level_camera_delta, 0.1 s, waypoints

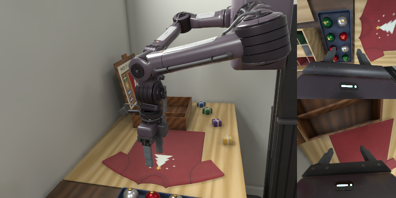R 4 460 1144, 1 100 0, 91 -1 -42, 88. L -12 414 642, 0 100 0, 42 0 91, 67. Base. Camera 604, -3 33 94, 100 8 0

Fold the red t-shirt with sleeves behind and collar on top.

R500510506500498501462 L470510540500530500482 B500500500
